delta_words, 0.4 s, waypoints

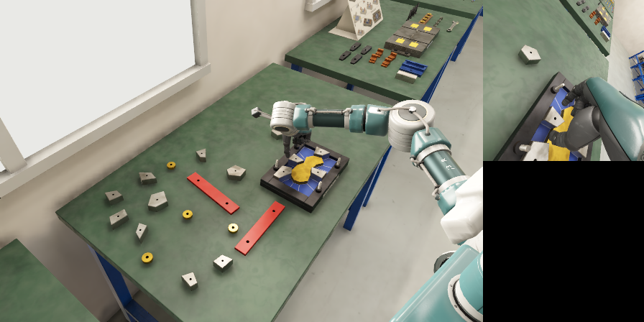R 189 760 863, 8 100 -4, 53 0 85, 31, tips 15 15 125, 15 79 126, 6 44 74, -10 40 66, -21 39 60. Base. Camera 1696, 2 69 72, 100 -2 0

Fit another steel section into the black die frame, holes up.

R left 73 up 8 near 16 ccw 30 tipleft 1 open 13t500491500i500508500m500500499r500500500l500501499 B500500500
